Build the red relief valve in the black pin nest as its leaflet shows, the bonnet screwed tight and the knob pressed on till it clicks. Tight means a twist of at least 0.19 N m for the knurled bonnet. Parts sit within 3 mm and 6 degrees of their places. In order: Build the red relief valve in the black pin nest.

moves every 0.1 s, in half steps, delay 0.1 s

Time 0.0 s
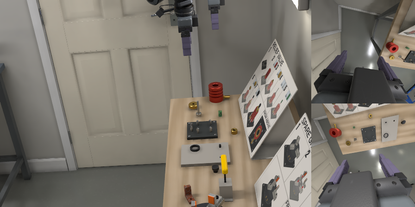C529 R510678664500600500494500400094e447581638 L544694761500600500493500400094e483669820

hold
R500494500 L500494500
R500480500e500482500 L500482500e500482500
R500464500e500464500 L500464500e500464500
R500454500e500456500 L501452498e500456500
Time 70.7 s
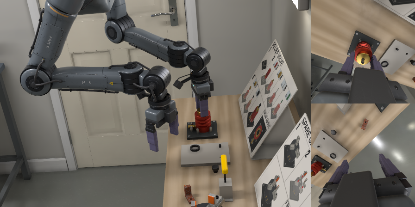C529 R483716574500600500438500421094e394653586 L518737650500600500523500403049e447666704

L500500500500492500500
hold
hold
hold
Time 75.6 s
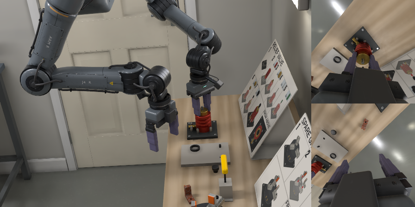C529 R483716574500600500438500421094e394653586 L518737650500600500582500557038e490652718

L499500502502530501500
L499500502502534501500
L499500502500534500500
L500500500500530500500
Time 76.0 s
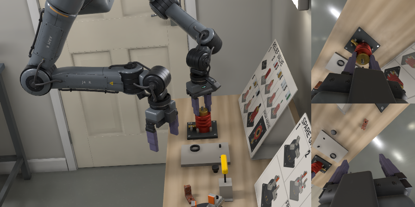C529 R483716574500600500438500421094e394653586 L518737650500600500590500543039e493651718

L500500500500520500500
hold
hold
L500500500500504500516
hold
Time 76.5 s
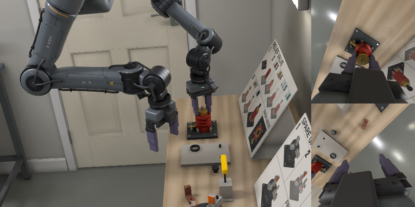C529 R483716574500600500438500421094e394653586 L518737650500600500595500530040e494650718

hold
hold
hold
hold
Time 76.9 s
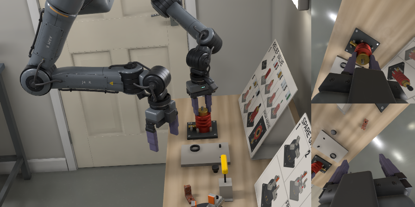C529 R483716574500600500438500421094e394653586 L518737650500600500596500529040e494650718

hold
hold
R511508504500504500500 L498492506500496500500
R527520507500508500460 L498482514500492500500
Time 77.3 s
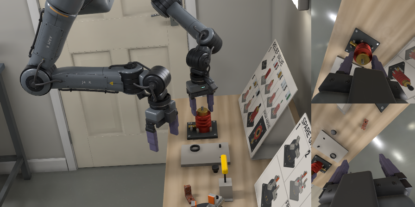C529 R483716574500600500438500422094e394653586 L518737650500600500596500529056e494650718

R550536514500514500460 L497472530500486500500
R567550521500518500460 L494468544500478500500
R579558523500522500500 L491474560500470500500e498484558
R583560522500524500460 L488482572500464500500e507470571
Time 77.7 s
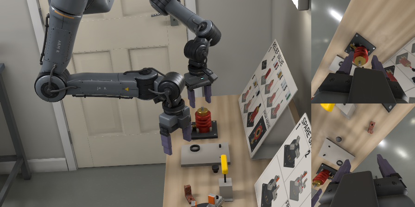C529 R495725578500600500429500429074e404658584 L517731658500600500591500542056e493649725

R584562525500524500500 L487490580500462500500e505464577
R583562524501524498500 L485498581500462500500e490470577
R577560522501522498500 L483500581500464500500
R567556519500520500500 L485500581499464502500
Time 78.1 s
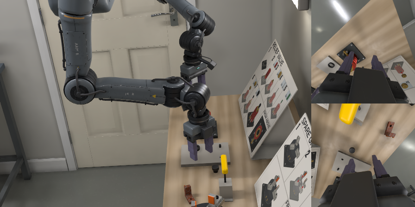C529 R514739583500600500417500444050e424664587 L514729675501600500575499566056e492643741

R548542513500514500500 L487500580499462502500
R527528508501508498500 L487500580500462500500
R510514503 L483498579500464500500
R502504501498500499500 L483498579500464500500
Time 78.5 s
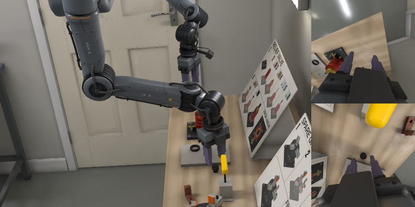C529 R523747585500600501412500452042e438665591 L511729693500600500554500584056e484638756

L487498574500466500500
R500500500500500500500 L490498564500470500500
L491498548500478500500
L495498530500486500500
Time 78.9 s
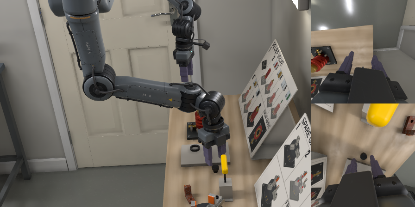C529 R523748586500600500412500452042e438665591 L508728708500600500532500595056e476631768

L498500514
hold
hold
hold
R500508500
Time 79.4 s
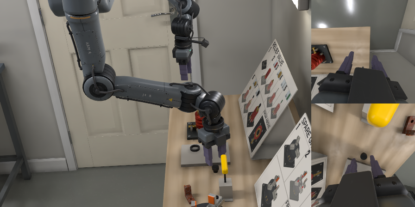C529 R523748585500600500412500452042e438665591 L507728711500600500528500596056e474629771

R498518499
R498528499
R499532497500500500460
R499526497500500500460
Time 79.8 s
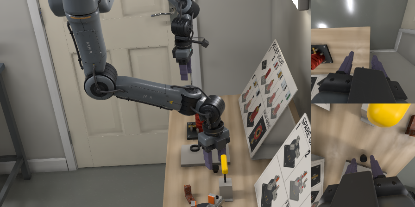C529 R523752585500600500412500452042e439665592 L507728711500600500528500596056e474629771

R500518500500500500460
R500508500
R500502500500500500468
hold
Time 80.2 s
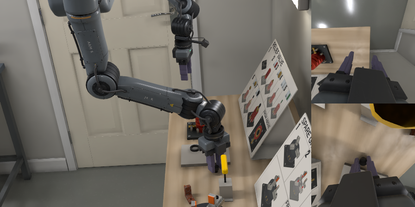C529 R523755585500600500412500452023e441665593 L507728711500600500528500596056e474629771

hold
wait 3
R500486506
R498472518
R496458539
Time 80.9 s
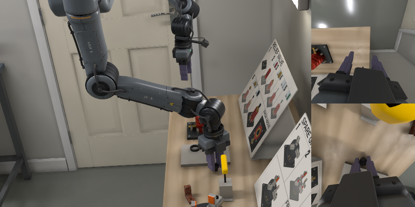C529 R523753586500600500412500452022e440665593 L507728710500600500528500596056e474629771

R495448561
R494446580
R494452592500500500500
R492458598
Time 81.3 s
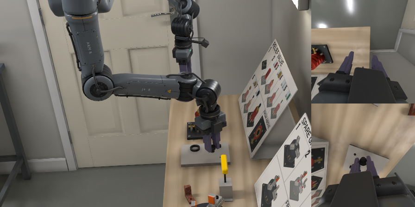C529 R521742601500600500412500452022e437665591 L507728711500600500528500596056e474629771

R493458601
R495460601
R495460601
R493460601
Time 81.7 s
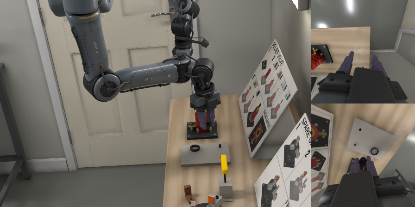C529 R520733623500600500412500452022e440665589 L507728710500600500528500596056e474629771

R494460599
R494466591
R495472580
R497486556
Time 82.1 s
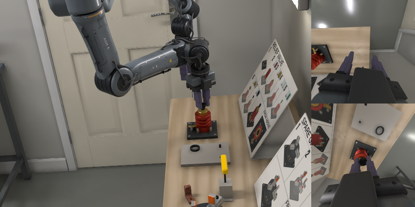C529 R519726641500600500413500452022e450665592 L507728711500600500528500596056e474629771

R499498531
R498500512
R499500504
hold
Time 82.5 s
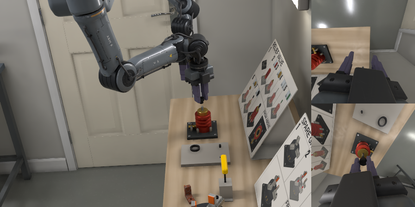C529 R518724650500600500412500452022e453664596 L507728711500600500528500596056e474629771

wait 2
R501504498
R501510498
R501512498
R500510500
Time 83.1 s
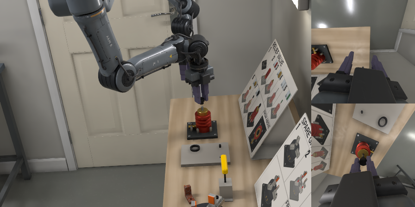C529 R518725650500600500413500451022e452664597 L507728710500600500528500596056e474629771

R502510501
R500512500
R501512498
R501512498
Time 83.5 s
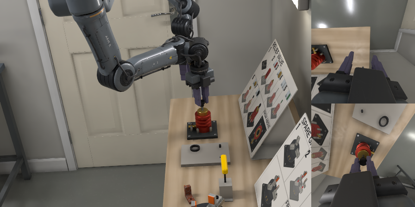C529 R518727650500600500413500452022e451663598 L507728711500600500528500596056e474629771

R498514499
R497510501
R499510502
R499512502
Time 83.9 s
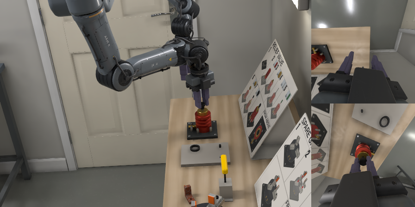C529 R518730649500600500412500452022e450663599 L507728710500600500528500596056e474629771

R497512501
R497500501
hold
hold
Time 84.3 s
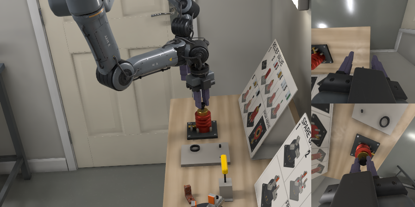C529 R519730649500600500413500452022e450663599 L508728710500600500528500596056e474629771

R499500502
hold
hold
R499500502500500500518
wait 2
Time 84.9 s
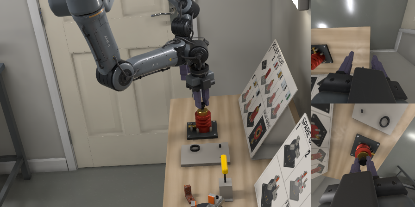C529 R518730649500600500413500452022e450663599 L507728710500600500528500596056e474629771

hold
hold
R500500500
hold
hold
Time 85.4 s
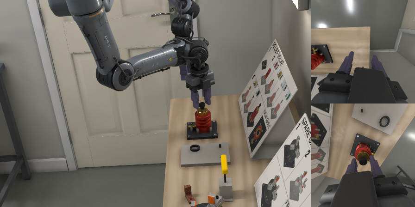C529 R518730650500600500413500452040e450663599 L507728711500600500528500596056e474629771

R500488500
R498470499
R492450493
R485436489
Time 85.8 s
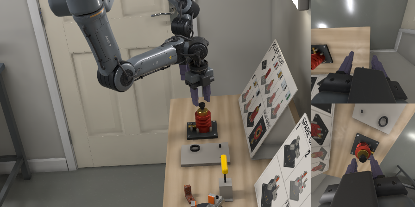C529 R518725650500600500413500452040e451664597 L507728711500600500528500596056e474629771

R476432484
R470438482
R472454483
R479472487
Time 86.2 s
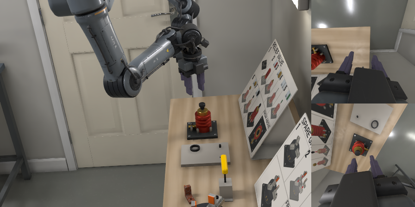C529 R513711646501600500413501451040e457664584 L507728710500600500528500596056e474629771

R489486494
hold
hold
hold
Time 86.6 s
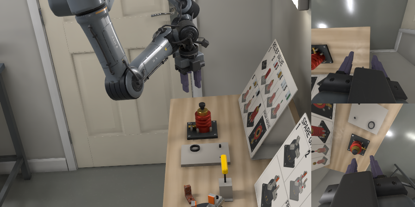C529 R510709645500600500413500452040e459663579 L507728711500600500528500596056e474629771

hold
hold
hold
hold
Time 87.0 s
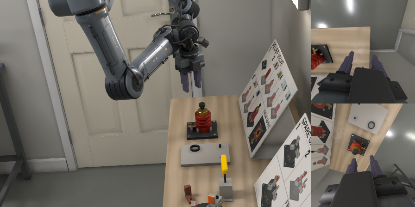C529 R511709645500600500413500452040e459663580 L507728711500600500528500596056e474629771

hold
hold
hold
hold
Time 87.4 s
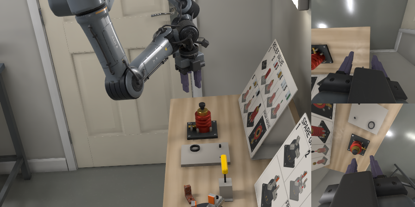C529 R511709645500600500413500452040e459663580 L507728711500600500528500596056e474629771

done
